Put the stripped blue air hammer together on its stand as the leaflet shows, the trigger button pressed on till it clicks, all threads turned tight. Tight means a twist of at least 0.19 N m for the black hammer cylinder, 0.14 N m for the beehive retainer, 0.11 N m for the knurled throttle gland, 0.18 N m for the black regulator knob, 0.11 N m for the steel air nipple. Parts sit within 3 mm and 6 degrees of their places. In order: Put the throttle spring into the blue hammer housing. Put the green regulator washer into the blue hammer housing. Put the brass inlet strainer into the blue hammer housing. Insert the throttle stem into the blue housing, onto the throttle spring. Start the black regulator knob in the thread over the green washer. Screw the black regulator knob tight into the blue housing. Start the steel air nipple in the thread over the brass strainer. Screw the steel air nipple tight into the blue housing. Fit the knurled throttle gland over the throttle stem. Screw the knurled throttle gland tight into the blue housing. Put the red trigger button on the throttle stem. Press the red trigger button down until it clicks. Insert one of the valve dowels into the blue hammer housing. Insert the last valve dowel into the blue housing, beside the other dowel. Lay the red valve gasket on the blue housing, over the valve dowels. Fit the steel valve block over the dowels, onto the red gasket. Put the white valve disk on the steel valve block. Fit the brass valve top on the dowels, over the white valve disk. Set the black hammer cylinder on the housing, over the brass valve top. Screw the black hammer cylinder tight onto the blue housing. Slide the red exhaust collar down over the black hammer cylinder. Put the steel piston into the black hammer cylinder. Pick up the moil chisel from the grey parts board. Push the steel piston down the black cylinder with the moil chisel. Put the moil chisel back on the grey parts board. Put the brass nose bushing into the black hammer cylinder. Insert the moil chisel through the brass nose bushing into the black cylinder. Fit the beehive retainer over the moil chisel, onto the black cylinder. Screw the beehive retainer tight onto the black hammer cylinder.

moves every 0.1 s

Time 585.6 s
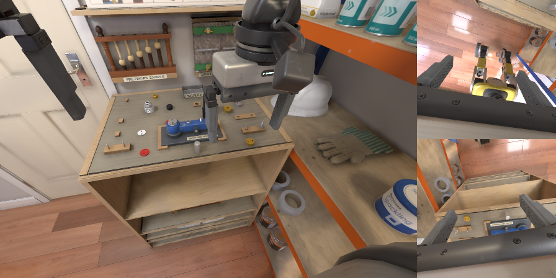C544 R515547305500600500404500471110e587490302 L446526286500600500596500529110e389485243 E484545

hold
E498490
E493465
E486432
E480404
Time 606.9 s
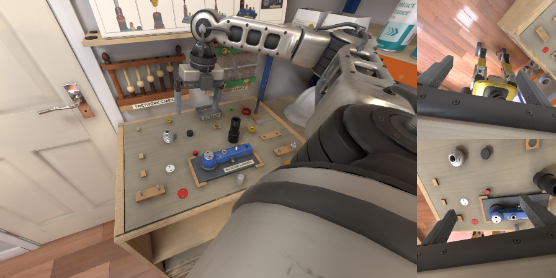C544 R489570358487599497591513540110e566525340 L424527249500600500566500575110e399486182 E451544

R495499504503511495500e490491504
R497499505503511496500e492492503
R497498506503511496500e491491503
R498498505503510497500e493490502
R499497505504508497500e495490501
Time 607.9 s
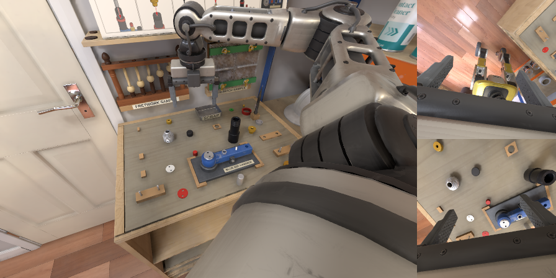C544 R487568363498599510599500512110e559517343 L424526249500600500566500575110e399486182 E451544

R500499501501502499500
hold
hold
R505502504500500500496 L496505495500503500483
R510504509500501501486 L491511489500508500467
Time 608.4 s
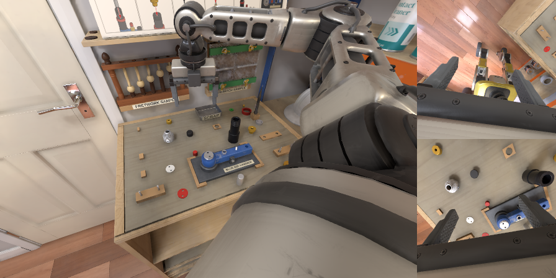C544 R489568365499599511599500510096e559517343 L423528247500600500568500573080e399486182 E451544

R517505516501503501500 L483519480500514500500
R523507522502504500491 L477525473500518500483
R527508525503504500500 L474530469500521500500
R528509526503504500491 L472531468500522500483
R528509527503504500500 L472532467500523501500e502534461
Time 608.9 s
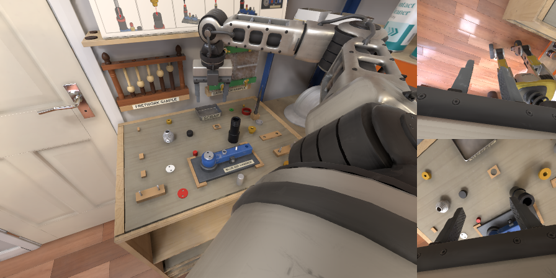C544 R502572377499599515600501503078e568522340 L410543232501600501590499544043e395502165 E451544

R528508528503504500490 L472532467500523501492e507532462
R528508528503504500500 L474530468499522500500e510529465
R528509528503505500491 L476527471499520500500
R528509529503505499500 L481521478500516501500
R527509529503504499491 L488514486500511501500
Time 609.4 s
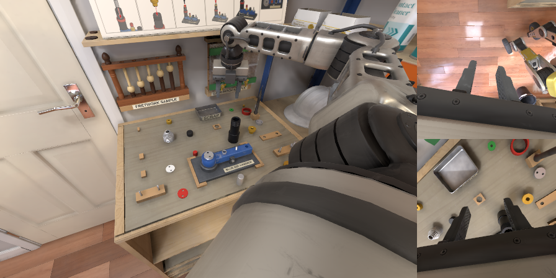C543 R517577393501598520600500494050e573525337 L398557217500600501600500510035e400518147 E451544

R527509528502504500500 L494507494
R527509528502504500492
R528509528502504500500 L500499500
R528509528502504500493
R527508527502505500500
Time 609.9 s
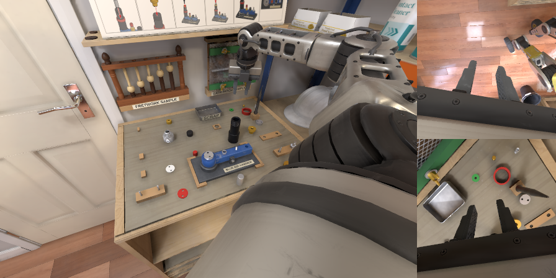C544 R533582408502597523599501487035e573526337 L397558216500600500600500507035e401519146 E451544

R525508525502504499494
R524509522502503499500
R524509520502503500494e494498503
R524509517502503500500e494498503
R524510516502502500497e494498503
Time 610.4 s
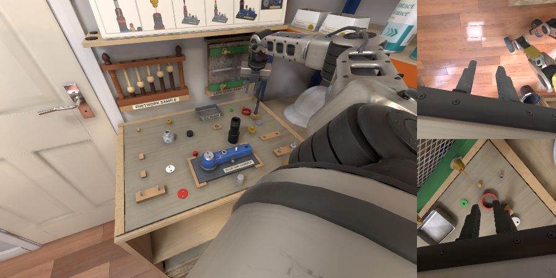C544 R546587419504597525598500481020e570525339 L397558216500600500600500507035e401519146 E451544

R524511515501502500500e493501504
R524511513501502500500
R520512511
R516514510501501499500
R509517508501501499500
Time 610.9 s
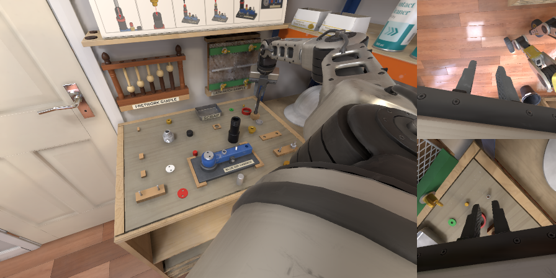C544 R557594426506596526598500478020e565526341 L397558216500600500600500507035e401519146 E451544

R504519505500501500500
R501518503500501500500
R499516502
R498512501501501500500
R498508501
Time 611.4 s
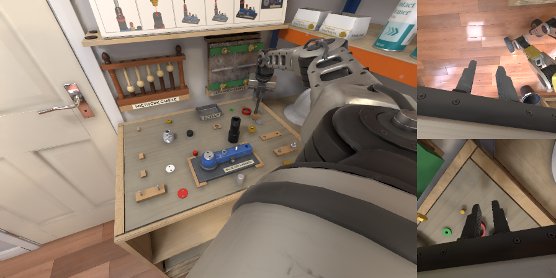C544 R557602427506596527597501476020e561530343 L397558216500600500600500507035e401519146 E451544

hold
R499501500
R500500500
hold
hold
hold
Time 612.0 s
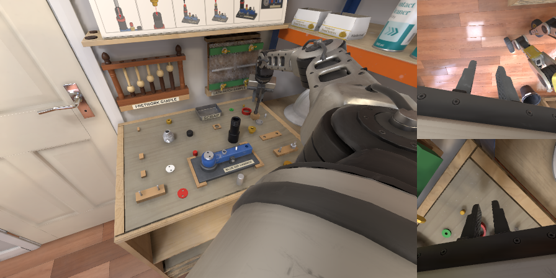C544 R557603427506596527597501476020e560530343 L397558216500600500600500507035e401519146 E451544

R500494500
R500487499
R501479498499496500500
R502474495498490500500
R503475490497481500500
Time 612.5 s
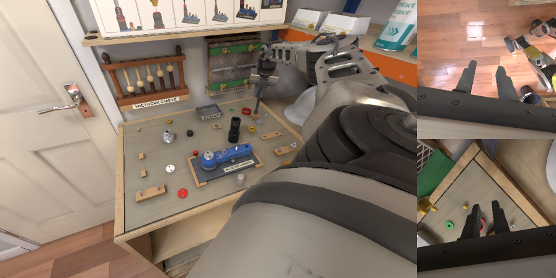C544 R557594426504596526599500483020e564527342 L397558216500600500600500507035e401519146 E451544

R505481485495473500500
R507488482494467500500
R508495480494463499500
R508501480494462498500
R508506480495462497500
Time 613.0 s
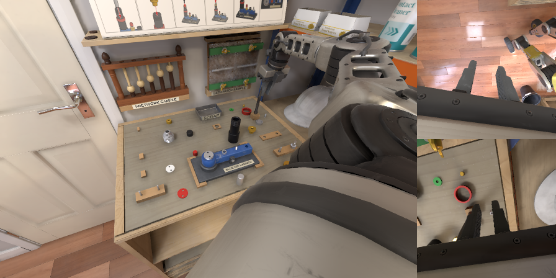C544 R561589417493599515590500544020e572527337 L397558216500600500600500507035e401519146 E451544

R508513480495464497500
R508519482495466496500
R507524486497473497500
R505526491498482498500
R503521496499491499500
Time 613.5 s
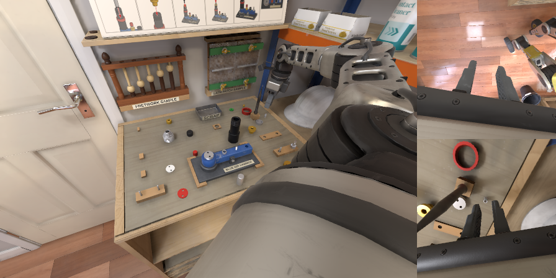C544 R565600408494600504554500584020e574529336 L397558216500600500600500507035e401519146 E451544

R500514499
R500507500
R500502500
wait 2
R500500500
hold
R500501500
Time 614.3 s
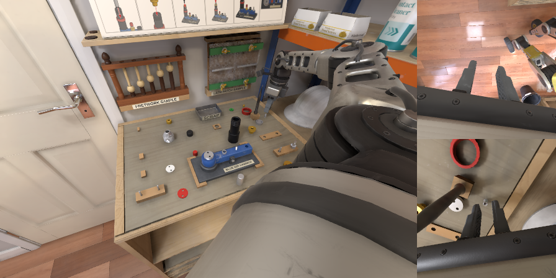C544 R565603408494600503552500585020e573529337 L397558216500600500600500507035e401519146 E451544

R500504499
R500508498
R500511498
R499513499
R499510500
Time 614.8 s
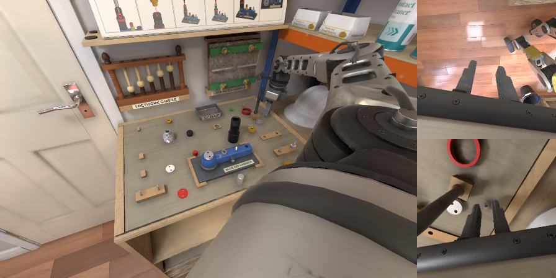C544 R565608407494600503552500585020e573530337 L397558216500600500600500507035e401519146 E451544

R500506500
hold
hold
hold
R500500500500500499487
hold
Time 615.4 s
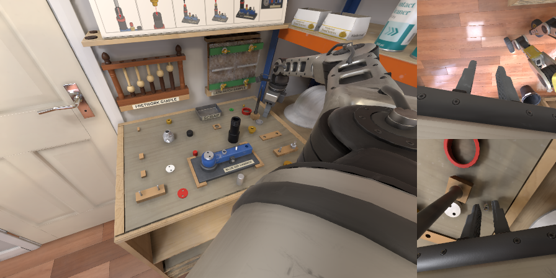C544 R565610407494600503552500585019e572531337 L397558216500600500600500507035e401519146 E451544

hold
hold
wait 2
R500495500
R499490499
R497483495
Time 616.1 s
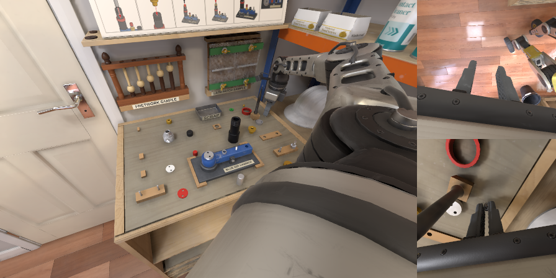C544 R565607407495600503552500585008e573530337 L397558216500600500600500507035e401519146 E451544

R494478489
R488476480500500501500
R481476471
R475477467500500500500e523507477
R469480466
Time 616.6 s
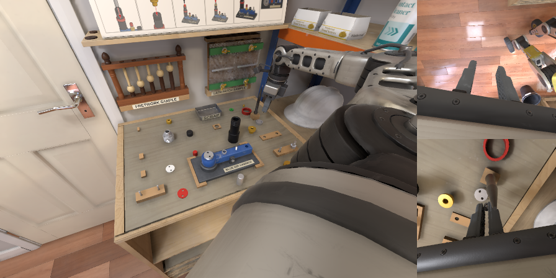C544 R557595395494600504552500585008e586531326 L397558216500600500600500507035e401519146 E451544

R462485470
R458489475
R453494482
R450499489
R451503497
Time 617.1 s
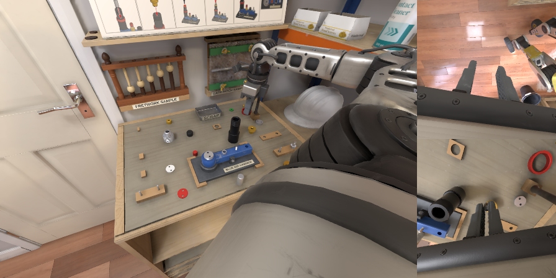C543 R533590383494600504552499585008e584530328 L397558216500600500600500507035e401519146 E451544

R455506502
R466506503
R479505503
R490502502
hold
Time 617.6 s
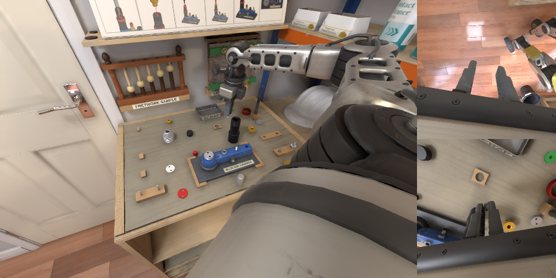C544 R517592384494600503552500585008e575528336 L397558216500600500600500507035e401519146 E451544

R500500500
hold
B500500499
B500500489
B500500472
R502500500 B500500455
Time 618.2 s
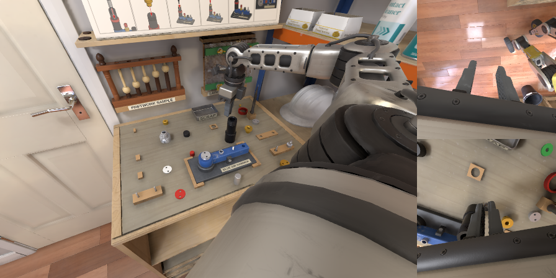C543 R517592384494600504552500585008e575528336 L397558216500600500600500507035e401519146 E451544

L501500501 B500500446
L500500501500501500500 B500500447
B500500456
B500500472
R499500500
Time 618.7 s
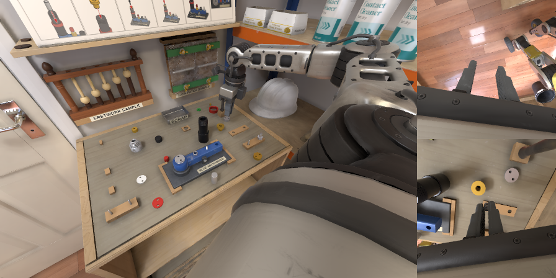C544 R518592384494600504552500585008e575528335 L397558216500600500600500507035e401519146 E451544

R498500500 L500500499
hold
hold
hold
R496498494500501500500
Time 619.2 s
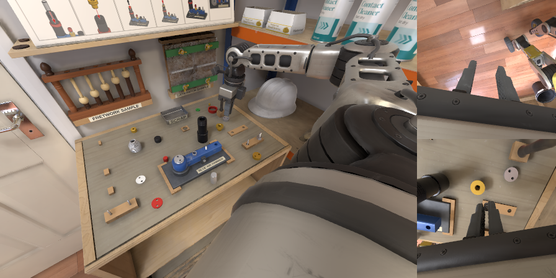C544 R517592384494600504552500585008e575528336 L397558216500600500600500506035e401519146 E451544

R491495486500503500500
R485493476500505500500
R480491468500506500500
R476491462500507500500
R474493460499508500500
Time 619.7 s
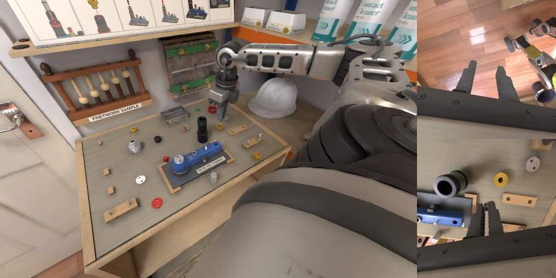C544 R508588370494600505560500580008e575528335 L397558216500600500600500507035e401519146 E451544

R473496459499508500500
R473497458499508500500
R473500458500508500500
R474502459500508500500
R477506464499508500500e478495511
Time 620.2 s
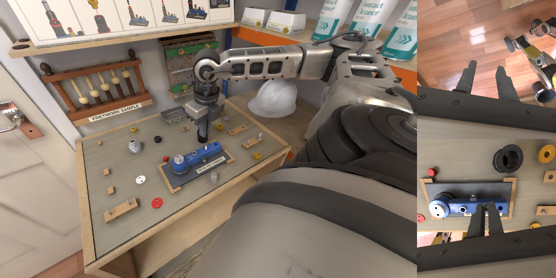C544 R494587348495600505571500570008e568527340 L397558216500600500600500506035e401519146 E451544

R481509470499507500500e478495510
R487509480
R493507489500502500500
R498504496
hold
